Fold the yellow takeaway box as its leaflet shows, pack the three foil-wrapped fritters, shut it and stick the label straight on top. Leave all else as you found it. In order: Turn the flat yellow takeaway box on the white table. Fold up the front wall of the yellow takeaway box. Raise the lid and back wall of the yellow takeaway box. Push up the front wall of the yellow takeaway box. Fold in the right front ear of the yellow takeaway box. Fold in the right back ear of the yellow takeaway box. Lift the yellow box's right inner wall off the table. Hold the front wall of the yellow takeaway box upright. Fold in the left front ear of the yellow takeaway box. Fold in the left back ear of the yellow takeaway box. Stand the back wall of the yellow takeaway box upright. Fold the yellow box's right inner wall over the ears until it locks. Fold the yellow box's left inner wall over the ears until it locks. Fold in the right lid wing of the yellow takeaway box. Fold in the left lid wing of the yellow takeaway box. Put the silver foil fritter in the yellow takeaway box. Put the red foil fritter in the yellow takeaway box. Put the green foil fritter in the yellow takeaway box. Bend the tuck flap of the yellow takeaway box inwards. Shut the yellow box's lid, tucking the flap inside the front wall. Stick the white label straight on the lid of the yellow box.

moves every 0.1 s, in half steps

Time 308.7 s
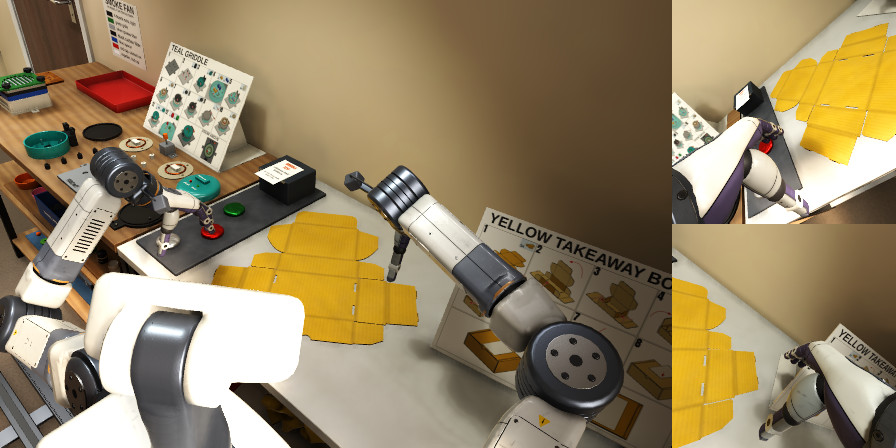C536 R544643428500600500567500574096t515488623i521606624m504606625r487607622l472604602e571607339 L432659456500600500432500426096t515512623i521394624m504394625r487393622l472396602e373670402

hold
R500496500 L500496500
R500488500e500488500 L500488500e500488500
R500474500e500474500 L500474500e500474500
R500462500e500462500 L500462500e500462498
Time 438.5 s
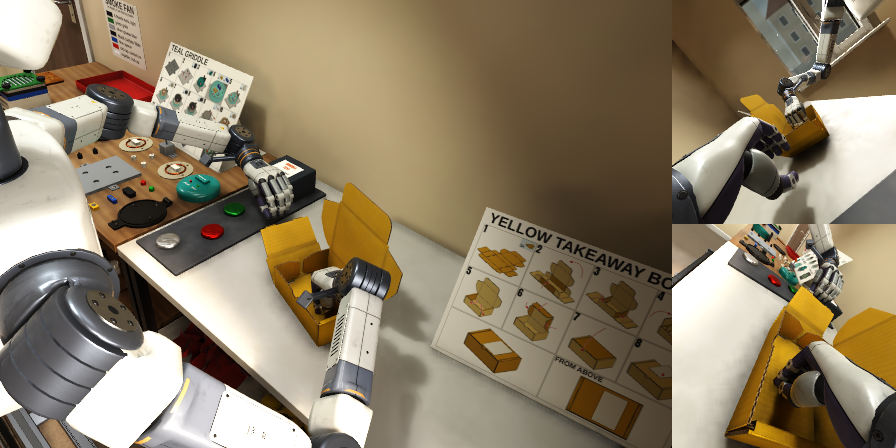C536 R505686436496599511457489590000t513547622i522551626m504550625r488551622l473553609e505653332 L472669498535580451454560565034t515477624i521429625m504428625r487428622l472426609e383613505

Rt504512495i498489496m501496498 L514524481
Rt503510495i499491496m500497498 L519522475498500500500
Rt502502498i499495498m500499499 L521518470
Rt502499500i499497499m500499500 L520516472
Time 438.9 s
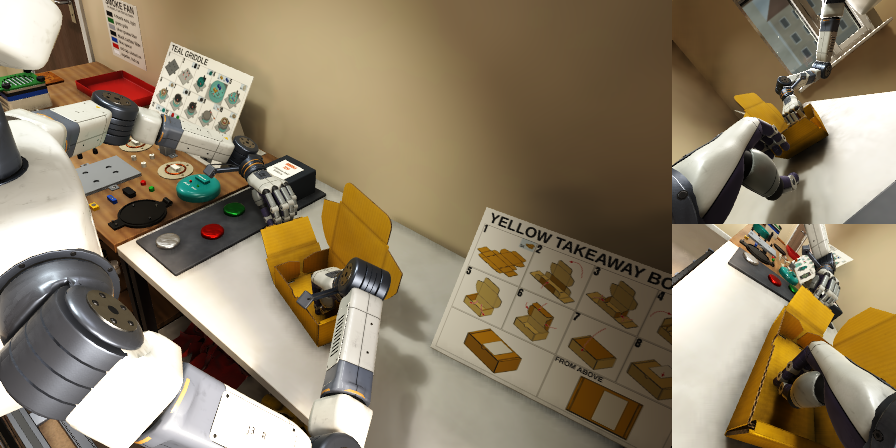C536 R505686436496599510457489590000t513546622i522550625m503550624r488551622l473553609e505653332 L475674493535579450455561564036t515478624i521428625m503428625r487428622l472426609e386616504

Rt503508497i498494497m501497499 L514510481e506498499
Rt504516494i498489495m501495498
hold
hold
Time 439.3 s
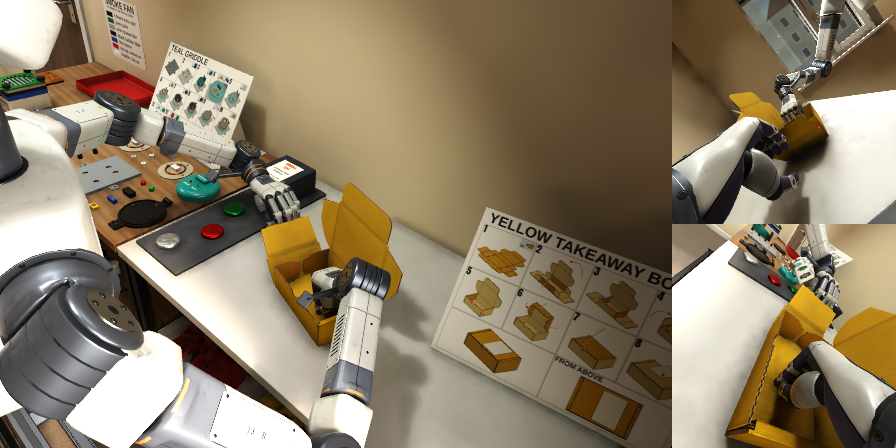C536 R505686436496599510457489590000t513546622i521549625m504550624r488551622l473553609e505653332 L477675490535579450454561564036t515478624i521428625m503428625r487428622l472426609e386616504

hold
hold
L502502502
L504502503
L504502503
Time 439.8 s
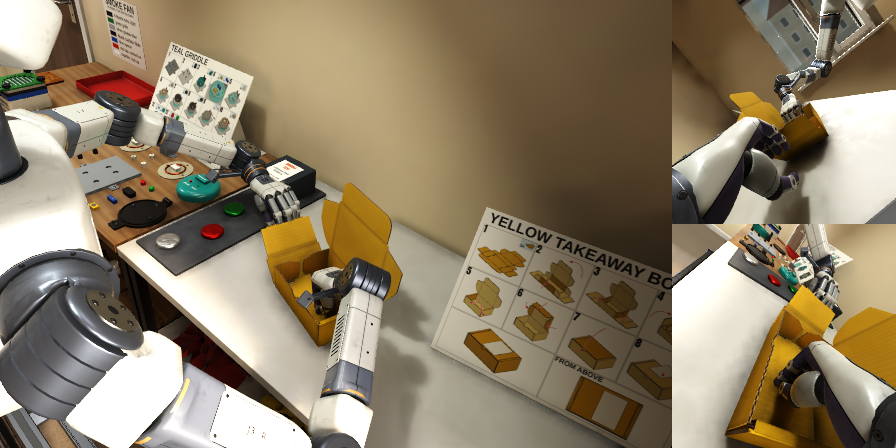C536 R505686436496599510458489590000t513547622i521550626m504550625r488551622l473553609e505653332 L477675490535579450454561564036t515478624i521428625m503428625r487428622l472426609e387616504

hold
hold
Rt503508497i499492497m500496499 L509492488498500498500
Rt502499500i500497499m500499500 L517484477496500497500
Rt502497500i501499499m500500501 L521478470496500497500m501500500
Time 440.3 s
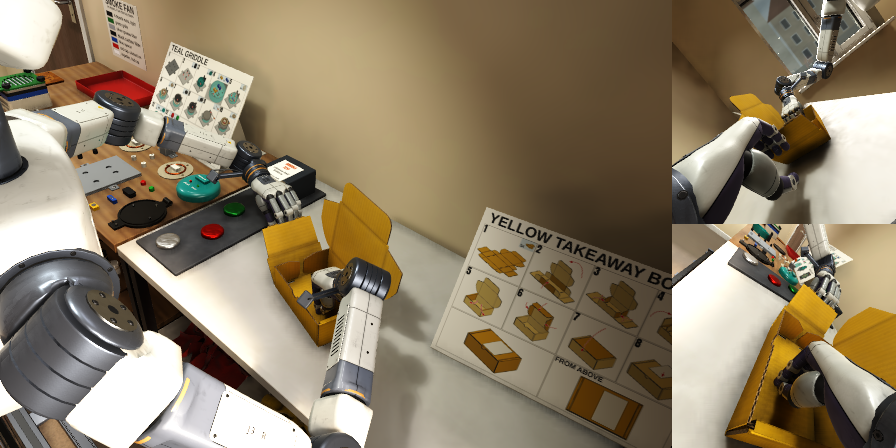C536 R505686436496599510457489590000t513546622i521551626m504550625r488551622l473553609e505653332 L479673488536578449455563564036t515478624i521428625m503428625r487428622l472426609e387616504

Rt502505498i500495498m500498500 L523478470496500497500
Rt503514494i499490496m500496498 L521476470495500497500
Rt503516493i498489495 L521478470495500497500
Rt503515493i498489495m501496498 L521482468496504497500
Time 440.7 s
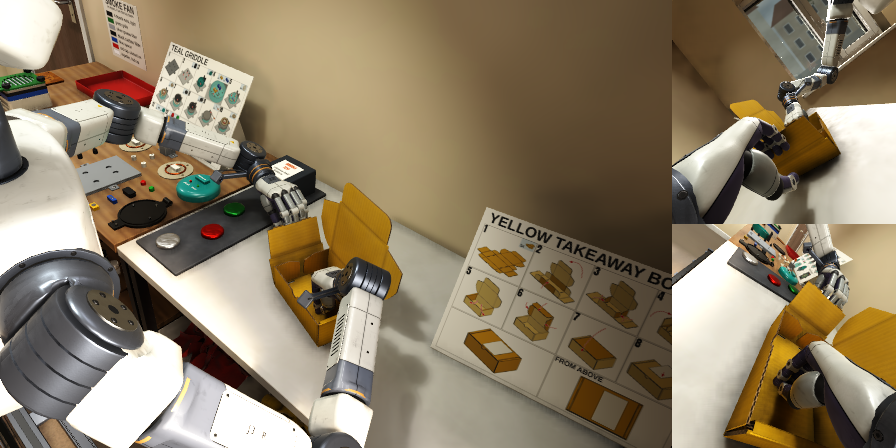C536 R505686436496599511458489590000t514547622i522550625m503549624r488551622l473553609e505653332 L482668482538576446456565562036t515479624i521428625m504428625r487428622l472426609e387615505

Rt504515494i497489495 L522488464496508497500
Rt504514494 L522492464496510497500m499500501
Rm501495498 L520496465495508497500
Ri499488495 L515498479496506499500
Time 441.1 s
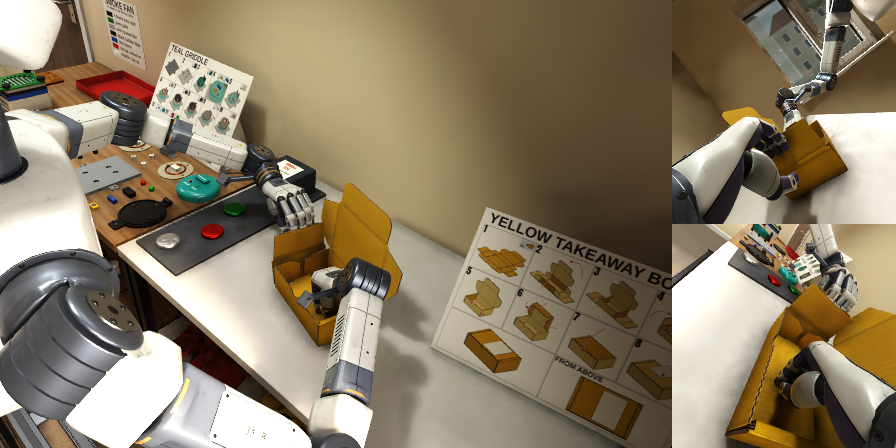C536 R505686436496599511457489590000t513548622i520551625m504550625r488551622l473553609e505653332 L486666474536573442462568562035t515479624i521428625m504429626r487428622l472426609e391616504

Rt503510495i500490496m500496498
Rt502501499i501495499m500499500 L502500500
Rt501496501i500499500m500500501
Rm500501501 Lm501499500
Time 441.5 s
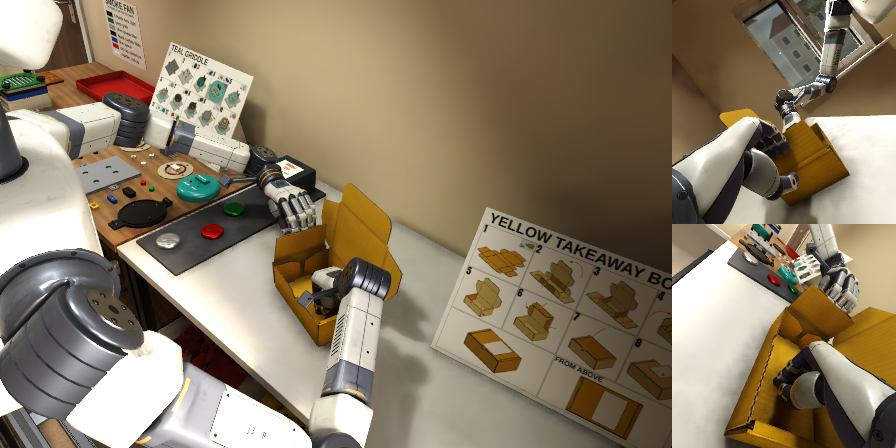C536 R505686436496599511458489590000t513545622i522550626m504550625r488551622l473553609e505653332 L487666473535573441462568562035t515479624i521428625m503429626r487428622l472426609e392616504

Rt501498500 L504502499
Rt501502499i500497499m500500501 L512504484498500498500
Rt502510496i499493497m500498499 L519508469496500497500
Rt503516493i499490495m500496498 L520514461496500497500
